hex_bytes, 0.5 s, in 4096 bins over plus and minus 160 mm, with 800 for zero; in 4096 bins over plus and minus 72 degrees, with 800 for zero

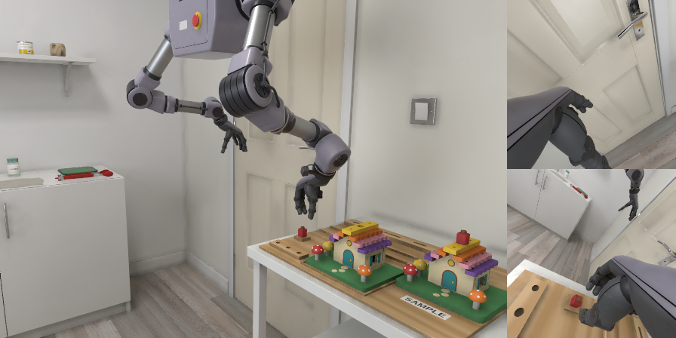R 161 338 1109, 1 100 0, -39 0 92, 32, tips 15 23 125, 23 70 125, 5 71 125, -11 40 66, -27 38 59. L -86 240 1736, -1 100 1, -80 0 -60, 96, tips 15 12 123, 26 -105 124, 5 -106 125, -16 -106 122, -40 -102 103. Base. Camera 1237, 0 18 98, 100 -1 0

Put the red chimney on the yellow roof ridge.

81F8B28F78008056DAAA8800800800800800800800800800800800800800800800800800800800800800000800800800800800800800800800800800800800800800800800800
